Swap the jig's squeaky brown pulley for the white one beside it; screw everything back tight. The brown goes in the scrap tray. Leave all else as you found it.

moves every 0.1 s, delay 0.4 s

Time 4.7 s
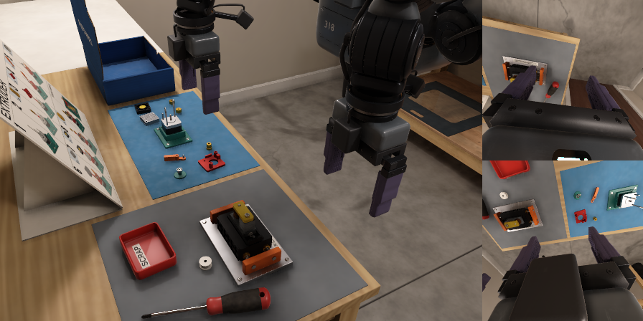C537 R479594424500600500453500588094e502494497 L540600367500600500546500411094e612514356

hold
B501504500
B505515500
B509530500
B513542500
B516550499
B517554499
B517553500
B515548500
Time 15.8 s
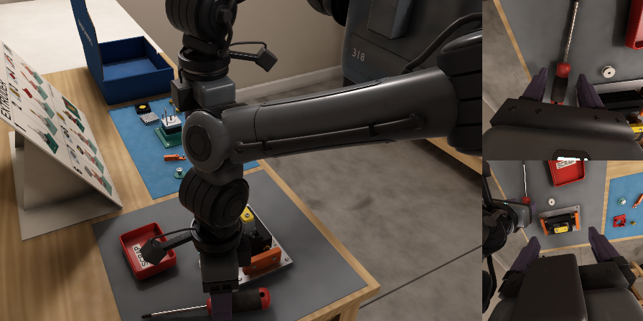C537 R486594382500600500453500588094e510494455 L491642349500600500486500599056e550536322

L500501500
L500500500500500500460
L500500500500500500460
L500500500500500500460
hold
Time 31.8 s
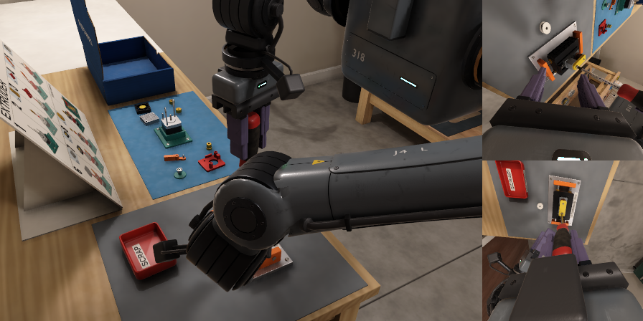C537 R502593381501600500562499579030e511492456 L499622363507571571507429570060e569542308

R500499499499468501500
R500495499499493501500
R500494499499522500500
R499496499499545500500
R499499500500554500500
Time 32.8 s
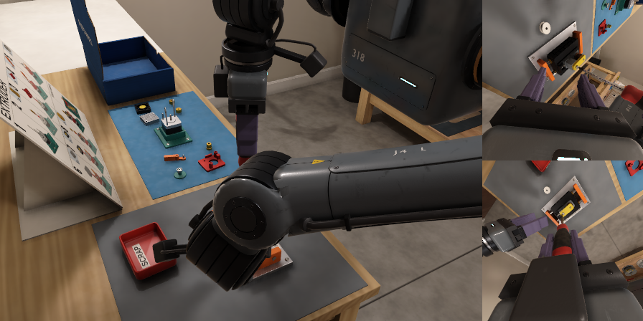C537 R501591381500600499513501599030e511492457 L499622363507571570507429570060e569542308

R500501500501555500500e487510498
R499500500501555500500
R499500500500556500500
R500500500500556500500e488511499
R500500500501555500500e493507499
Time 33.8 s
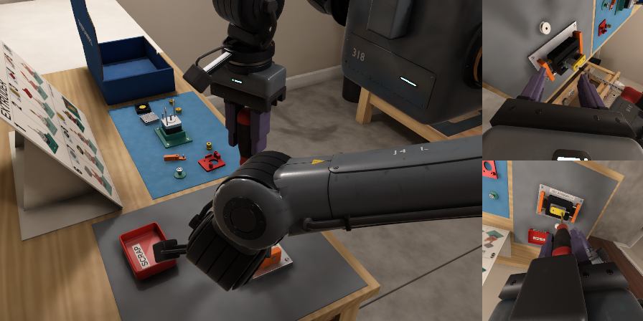C537 R501591381500600500577500436030e495504456 L499622363507571571507429570060e569541308

R500500501500556500500e499500501
R501500501501556500500e500499501
R501500501501556500500e501499500
R500499500500552500500e501499501
R500500500500532500500
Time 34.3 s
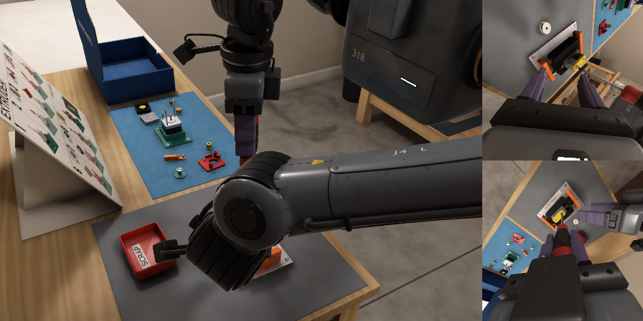C537 R501591381500600500481500402030e492507456 L499622363507571570507429570060e569542308

R500500500500511500500
hold
hold
R500501500
R500502501
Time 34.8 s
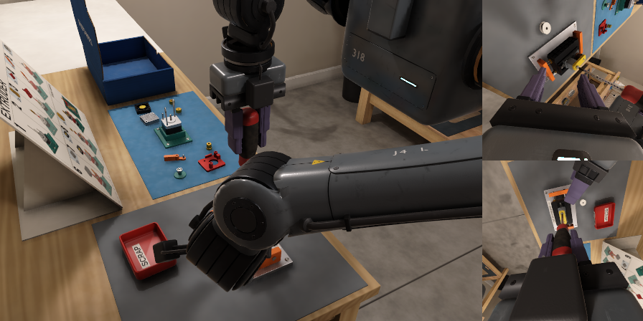C537 R501591382500600500410500456030e492507456 L499623363507571571507429570060e569542308

R500504501
R500505500500496499500
R499504499500477500500
R500503499500455500500e509490500
R500503499499446500500
R500503500499444500500
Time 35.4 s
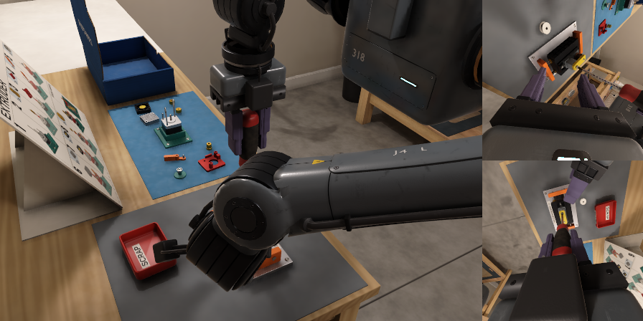C537 R501592382500600500410500457030e492508456 L499622363507571570507429570060e569542308

R500503500499443501500e514488501
R500503499499443501500
R500503499499443501500
R501503499499443501500e516488499
R501503499499443501500
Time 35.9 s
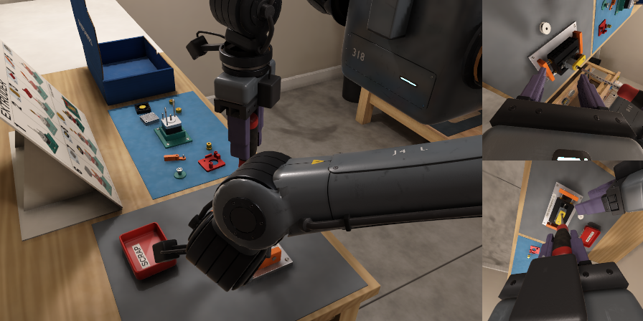C537 R501592381501600500465500406030e496503456 L499623363507571570507429570060e569542308

R501503500499444501500
R500503500498444501500
R500503500498443500500e517490500
R501503500499443501500e513493499
R501503500499443501500e507497499
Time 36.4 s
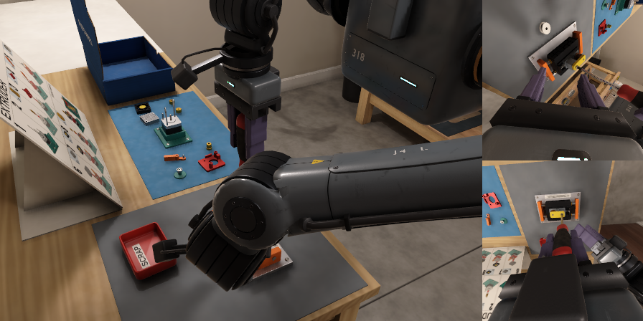C537 R501592381501600501566500425030e505497456 L499622363507571571507429570060e569542308

R500503500499444501500e502499500
R500503501499444500500e500500500
R500503501499443501500e499500500
R500503501499443501500e499501500
R499503500499444501500e501500500
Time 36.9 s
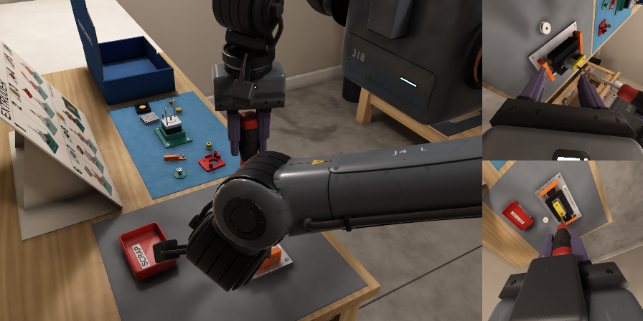C537 R501592381501600500598499522030e512493456 L499623363507571570507429570060e569542308

R499503500499443501500e502499500
R499503500499443501500
R499502499498447501500
R500498499498467501500
R500495499499492501500
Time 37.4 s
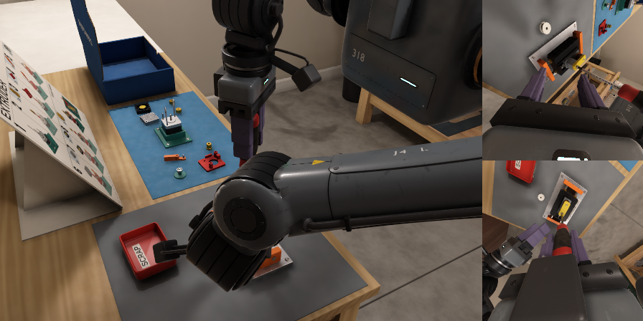C537 R501592381501600501528499596030e512492456 L499623363507571571507429570060e569542308

R500494498499522501500
R499497499499545500500
R499499501500554499500
R500500501501555499500
R500500500501555500500
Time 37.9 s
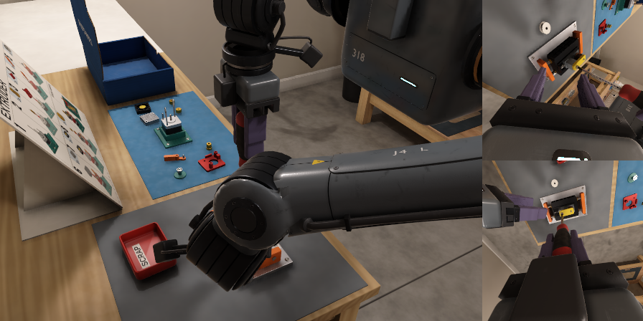C537 R501592381500600501459500591030e516490455 L499623363507571571507429570060e569542308

R500500499501555500500
R500500499500556500500
R500500500500556500500
R500500500501555500500
R500500500501555500500
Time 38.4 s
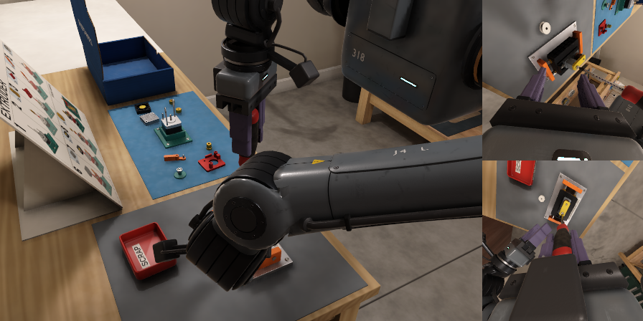C537 R501591381500600500553500585030e507494457 L499622363507571570507429570060e569542308

R500500500501556500500e489510498
R499500500501556500500
R499500500500555500500e492508499
R500500500500555500500
R500500501501556500500
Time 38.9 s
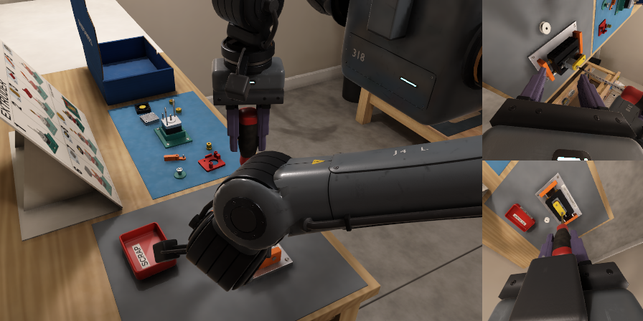C537 R501591381500600500600500505030e498501456 L499622363507571570507429570060e569542308

R500500500501556500500e496504499
R500500500501556500500e500500500
R500500501500555500500e501499501
R500500501500556500500e500499502
R500500501501556500500e499500500
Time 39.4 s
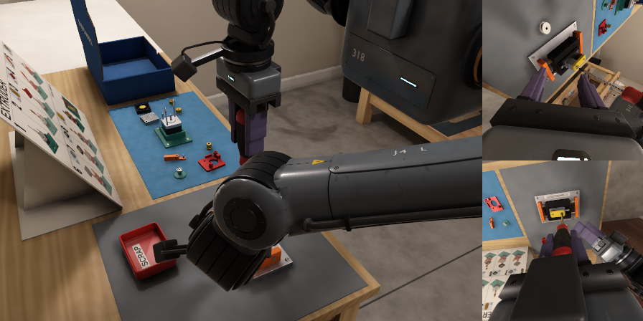C537 R501591381500600500543500410030e493507456 L499623363507571571507429570060e569542308

R500500500501555500500e501499500
R501500500500552500500e499501501
R501500501500532500500
R500500501500511499500
hold
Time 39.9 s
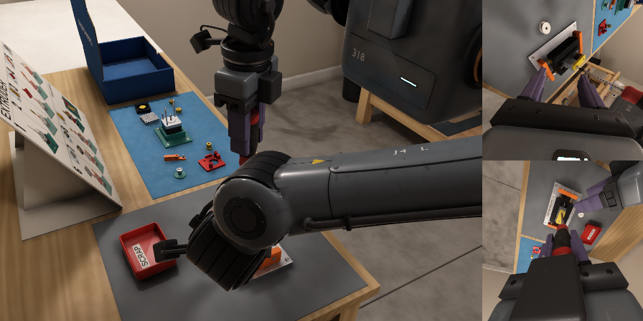C537 R501591381500600500441500419030e493507456 L499622363507571571507429570060e569541308

R500500500500500500500
hold
R500501500
R499502500
R499504500
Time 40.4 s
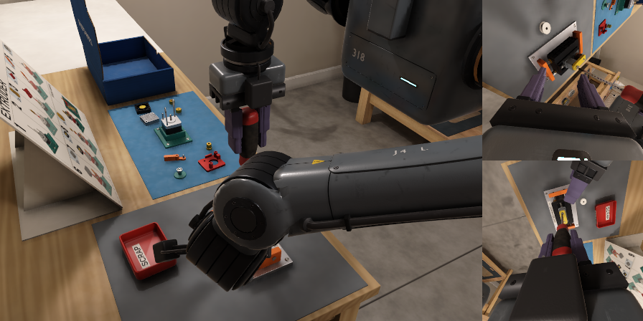C537 R501591382500600500410500457030e492507456 L499622363507571571507429570060e569542308

R500505500500496500500
R500504500500477500500
R500503500500455500500e509490501
R500503499499445500500
R500503499499444501500
R500503499500444501500e515487500
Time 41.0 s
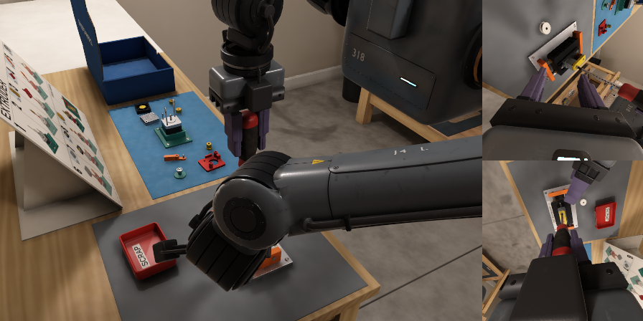C537 R501592382500600500411500455030e491508456 L499622363507571570507429570060e569542308

R500503499499443501500
R500503500499443501500
R500503499499444501500
R500503499499444501500e517488499
R500503499499443501500
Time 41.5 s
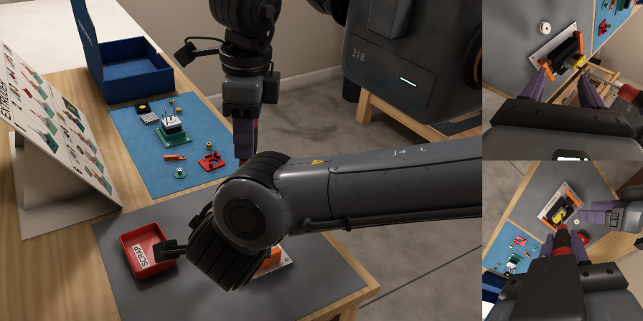C537 R501592381501600500486500401030e498502456 L499623363507571571507429570060e569542308

R500503499498443501500
R501503500498444501500
R501503500499444501500
R501503500499443501500e509496499
R500503500499443501500e503499500
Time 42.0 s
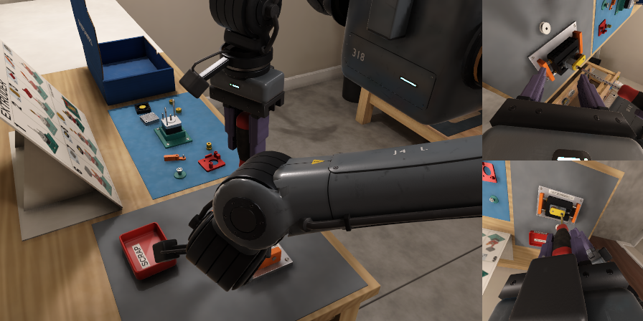C537 R501592381501600501586500450030e506496456 L499623363507571571507429570060e569542308

R500503500499443501500e500500500
R500503500499444501500e499500500
R499503501499444501500e501499500
R499503500499443501500e501499501
R499503500499443501500e500500500
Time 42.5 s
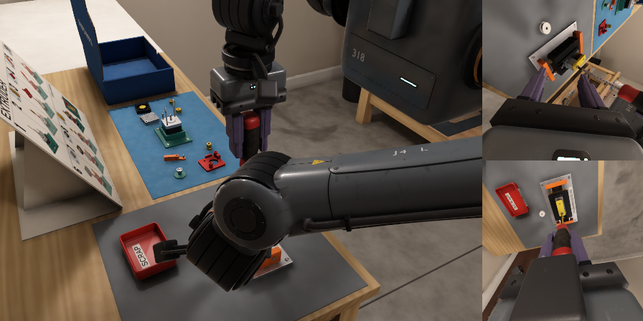C537 R501592381501600500586499552030e512493456 L499623363507571571507429570060e569542308

R499503500498444501500
R499502499498447501500
R499498499498467501500
R500495499498492501500
R499494498499522501500
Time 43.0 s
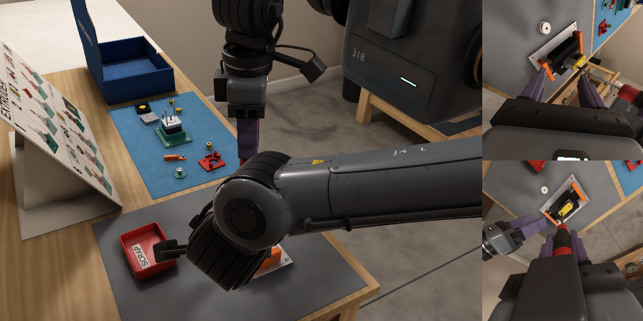C537 R502592381501600501506499600030e512492455 L499623363507571571507429570060e569542308

R499497499500545500500
R500499500500554500500
R500500500500555500500
R500500500501555500500
R500500500501556500500
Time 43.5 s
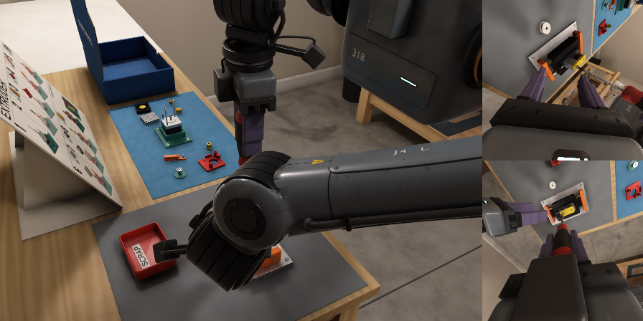C537 R501591381500600500482500598030e515491456 L499622363507571570507429570060e569542308

R500500500500556500500
R499500500500555500500
R499500500501556500500
R499500500501556500500
R500500500500555500500e489511499
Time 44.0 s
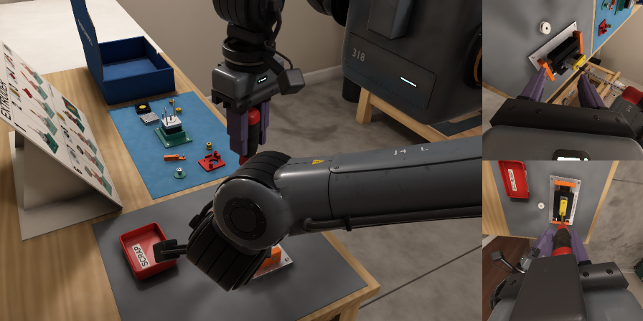C537 R501591381500600500577500564030e505496456 L499622363507571570507429570060e569542308

R500501500500556500500
R500500500500556500500e492508498
R499500500501556500500
R499500501501556500500
R499500501500555500500e496504500
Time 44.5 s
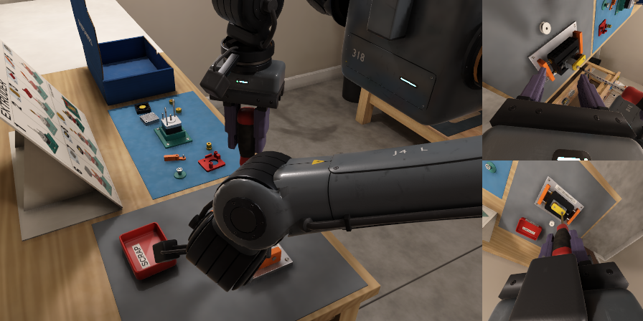C537 R501591381500600500593500463030e497502456 L499623363507571570507429570060e569542308

R500500501500555500500e500499501
R501500501501556500500e501499501
R501500501501556500500e500499501
R500500501500555500500e499500501
R500500501500556500500e500499502
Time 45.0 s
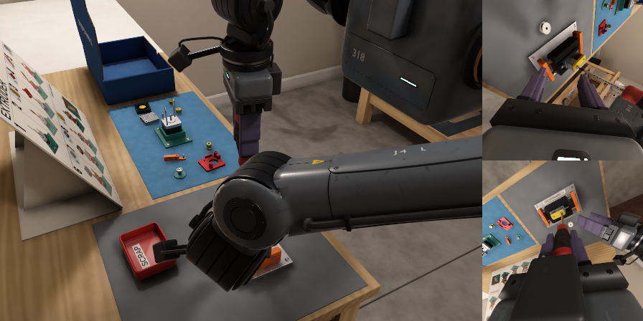C537 R501591381500600500513500401030e493507456 L499622363507571571507429570060e569542308

R501500500500552500500e500501500
R501499500500532500500
R500500500500511499500
R500500500
hold
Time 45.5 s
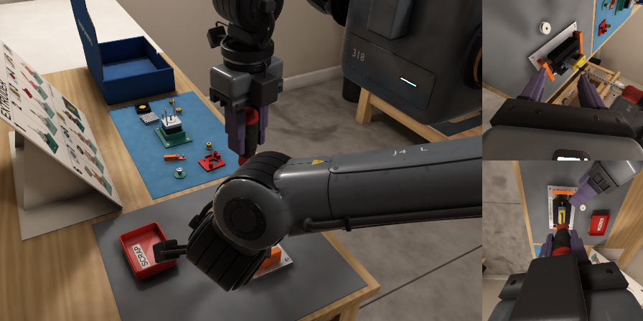C537 R501591382500600500419500441030e493507456 L499623363507571571507429570060e569542308

hold
R500501500
R499502501
R499504501
R500505500500496501500
R500504500500476501500
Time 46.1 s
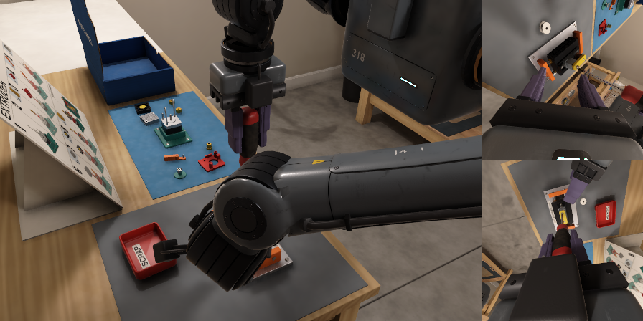C537 R501591382500600500410500457030e492508456 L499622363507571570507429570060e569542308

R499503499500455500500e509490501
R499503499500446500500
R500503499499444501500
R500503499499443501500e514487501
R500503499499443501500
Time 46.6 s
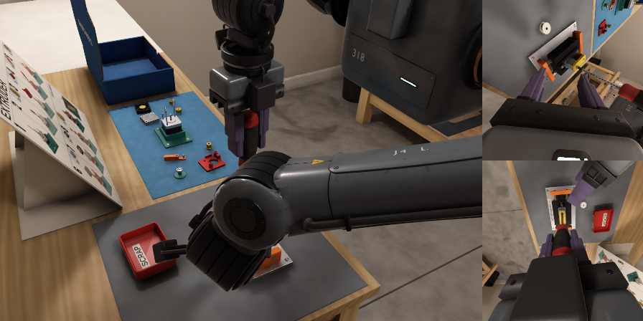C537 R501592382500600500423500436030e492507456 L499622363507571570507429570060e569542308

R500503499499444501500
R500503499499443501500
R501503499499443501500e517488499
R501503499499443501500
R501503499499444501500
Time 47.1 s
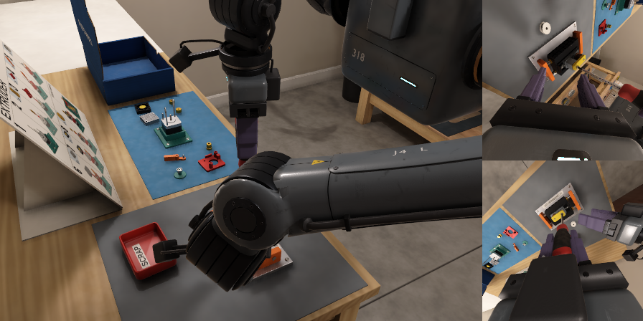C537 R501592381501600500508500400030e499501456 L499623363507571571507429570060e569542308

R501503500499444501500
R501503500499443501500
R500503500499443501500e510495499
R500503500499444500500e503499500
R500503500499444500500e499500501
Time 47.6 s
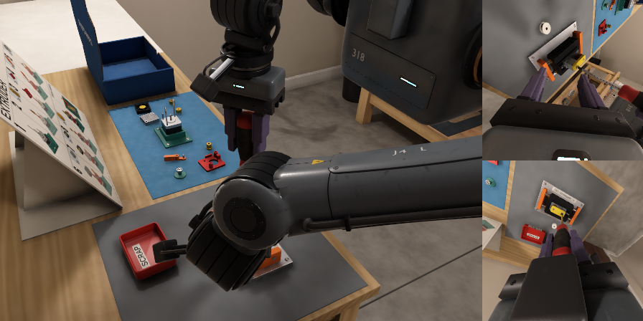C537 R501592381501600501595500469030e508495456 L499623363507571571507429570060e569542308

R500503500499443501500e499500500
R500503500499443501500e499500501
R500503500499444501500e499500501
R500503500498444501500e499500501
R499503500498443500500
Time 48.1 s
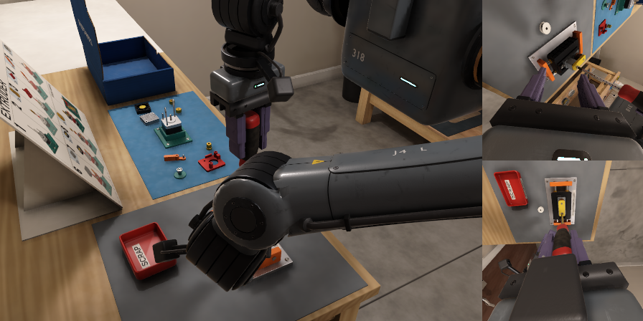C537 R501592381501600501573499568030e512492455 L499622363507571571507429570060e569542308

R499502499499447500500
R500499499499467501500
R500495499498492501500
R499494499499522501500
R500496499500545500500
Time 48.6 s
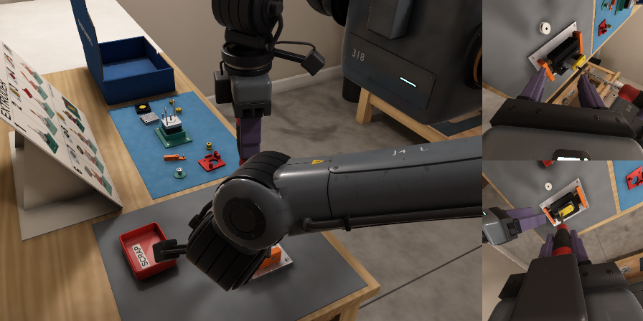C537 R501592381501600501475499597030e513492456 L499623363507571571507429570060e569542308

R500499500500554500500
R500500500500555500500
R500500500500555500500
R500501500500555500500
R499500500500556500500
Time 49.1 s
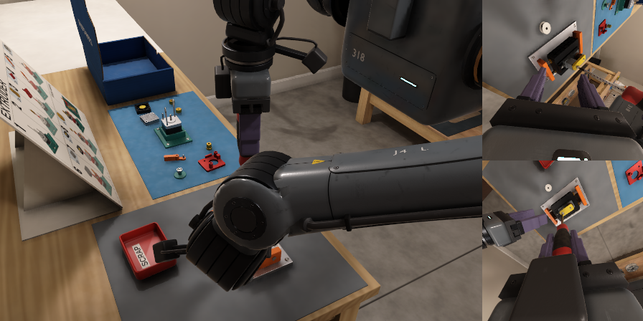C537 R501590381500600500503500600030e513491456 L499622363507571570507429570060e569542308

R499500499501556500500
R500500499501556500500
R500500500500556500500
R499500501500555500500e488510500
R499500501501555500500
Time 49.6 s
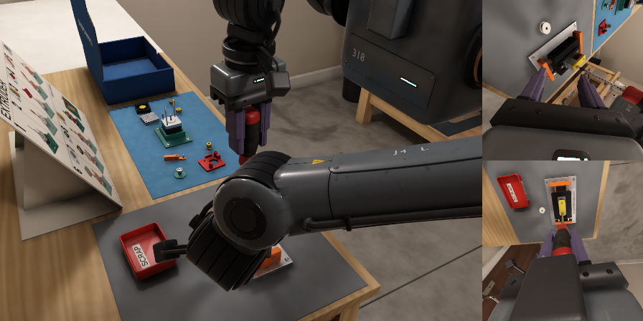C537 R501590381500600500589500546030e503497457 L499622363507571570507429570060e569542308

R500500500501556500500e492508498
R499500500500556500500
R499500501500556500500e492509500
R500500501500556500500e498503500
R501500500501556500500e500500500
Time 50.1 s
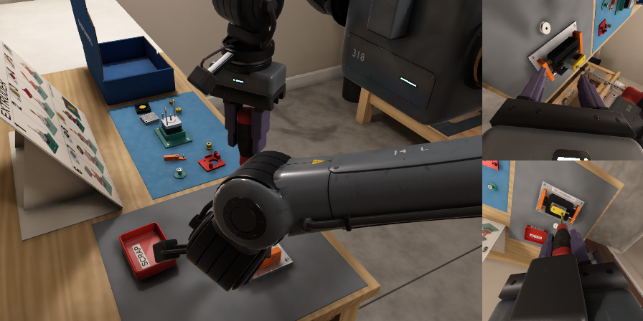C537 R501591381500600500583500445030e496504456 L499622363507571570507429570060e569542308

R500500501501555500500e499500500
R500500501500555500500e500499501
R500500501500556500500e499501501
R501500501500556500500e500499501
R501500500500552500500
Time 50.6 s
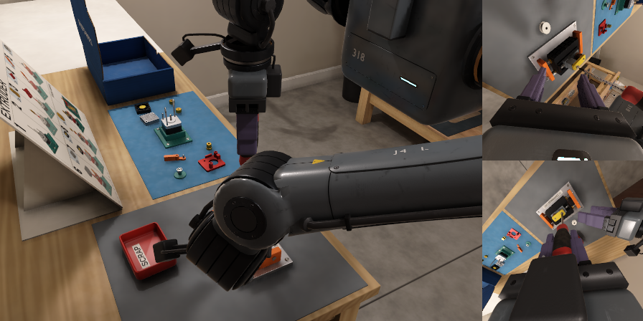C537 R501591381500600500491500400030e493506456 L499622363507571571507429570060e569542308

R500500500500532500500e498503499
R500500500500511499500
hold
R500499500500500500500
R500500500
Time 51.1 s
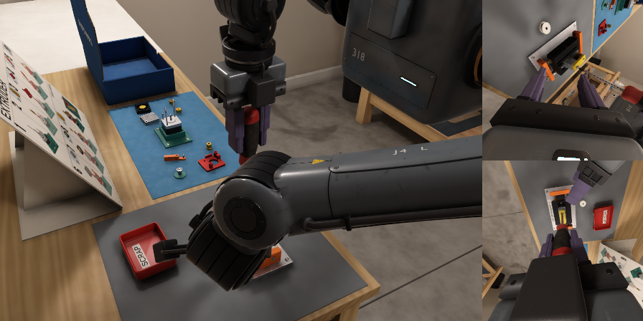C537 R501591382499600500414499448030e492507456 L499622363507571571507429570060e569541308

R500501500
R500502500
R499504500
R500505500500496500500
R500503500500476500500
R500503499500455500500
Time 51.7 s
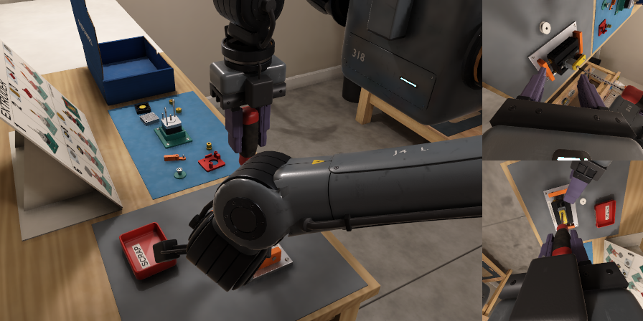C537 R501591382500600500410500457030e492507456 L499622363507571570507429570060e569542308

R500503499500446500500e512488501
R500503499500444500500
R500503500499444500500
R500503500499444501500
R501503500499443501500e516487500
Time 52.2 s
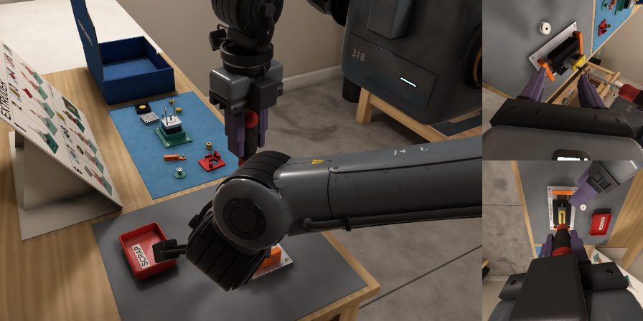C537 R501592382500600500430500428030e493506456 L499622363507571570507429570060e569542308

R500503499500443501500
R500503499499444501500
R500503500499444501500
R501503500499443501500
R501503500499444501500e519489498
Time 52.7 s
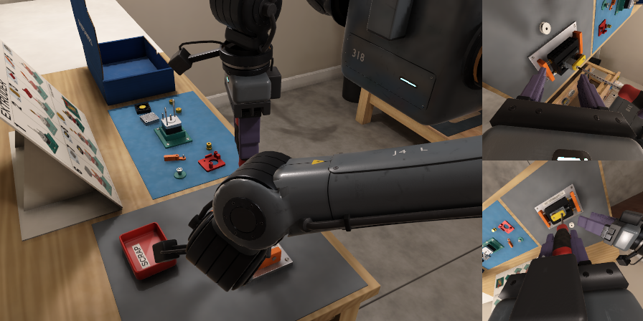C537 R501592381501600500529500404030e501499456 L499623363507571571507429570060e569542308

R501503500499444501500
R500503500499444501500e510495499
R500502500499443501500e501500500
R500502500499443501500e499500500
R500502500499444501500e500500500
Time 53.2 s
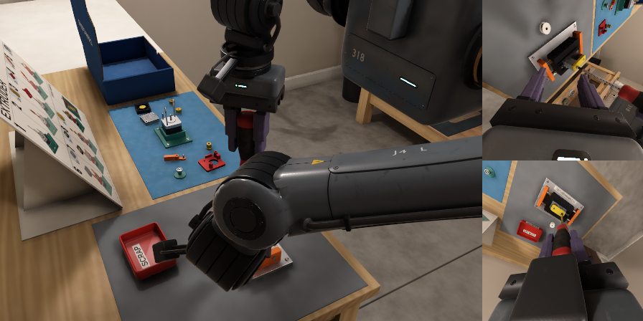C537 R501592381501600501595499469030e509494456 L499622363507571571507429570060e569542308

R499502500499444501500e500500500
R499502500499444501500e500500500
R499502500499444501500e500500500
R499502499499443501500
R499502499499447501500
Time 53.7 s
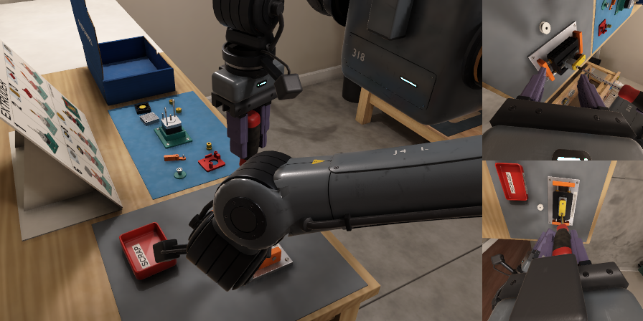C537 R502592381500600501565499576030e512492456 L499622363507571571507429570060e569542308

R499498499498467501500
R500495499498492501500
R499494499499522501500
R499497499500545500500
R500499500500554500500
